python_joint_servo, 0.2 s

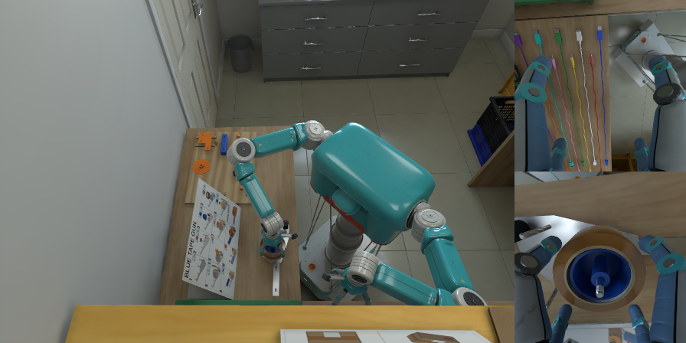R joints 100 43 -101 107 97 -64 82, 414 -116 68, -1 -1 -100, 100 -4 -1, 109, tips 0 -61 123, 62 0 124, 0 61 124, -60 0 124. L joints 100 70 -65 112 -65 101 -23, 390 234 305, 0 0 -100, 0 -100 0, 126, tips 0 73 123, 73 0 123, 0 -73 123, -73 0 123. Torso joints 405. Camera 773 310 1476, -33 -44 -83, -75 66 -5
right.servo_j([1.740, 0.743, -1.764, 1.868, 1.701, -1.119, 1.439])
right.gripper.move(0.109)
right.move_thumb(0.000, -0.061, 0.123)
right.move_index(0.062, 0.000, 0.124)
right.move_middle(0.000, 0.061, 0.124)
right.move_ring(-0.060, 0.000, 0.124)
left.servo_j([1.746, 1.221, -1.135, 1.954, -1.136, 1.759, -0.393])
left.gripper.move(0.126)
left.move_thumb(0.000, 0.073, 0.123)
left.move_index(0.073, 0.000, 0.123)
left.move_middle(0.000, -0.073, 0.123)
left.move_ring(-0.073, 0.000, 0.123)
torso.move(0.405)

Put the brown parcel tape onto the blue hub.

right.servo_j([1.750, 0.752, -1.756, 1.873, 1.714, -1.131, 1.435])
right.gripper.move(0.120)
right.move_thumb(0.000, -0.067, 0.123)
right.move_index(0.067, 0.000, 0.124)
right.move_middle(0.000, 0.066, 0.123)
right.move_ring(-0.067, 0.000, 0.123)
